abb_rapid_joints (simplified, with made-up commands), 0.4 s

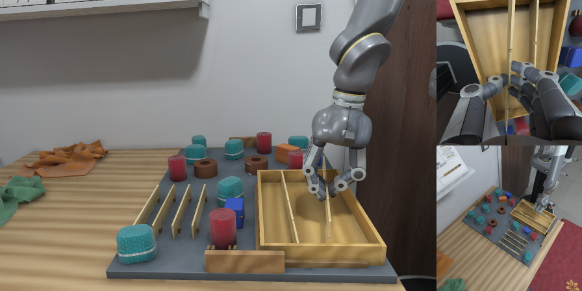R joints -43 31 -6 126 -16 19 47, 441 257 105, 16 -1 -99, 99 -4 16, 0, tips 0 -12 175, 30 9 177, 0 9 177, -30 9 177. Torso joints 809. Camera 504 932 423, 23 -92 -31, -97 -22 -6
MoveAbsJ [-42.8,31.4,-5.7,125.7,-16.3,18.9,46.6], v10, fine, tool0;
g_MoveTo 0.0;
Set_thumb [0.0,-12.3,174.5];
Set_index [30.3,8.6,177.3];
Set_middle [0.0,8.8,177.2];
Set_ring [-30.3,9.1,177.0];
Set_torso [809.1];

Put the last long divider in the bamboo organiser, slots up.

MoveAbsJ [-43.5,36.5,-6.6,125.0,-15.0,14.1,48.9], v100, fine, tool0;
Set_thumb [0.0,12.7,160.6];
Set_index [30.3,-4.3,172.0];
Set_middle [0.0,-3.1,171.7];
Set_ring [-30.3,-3.4,171.5];
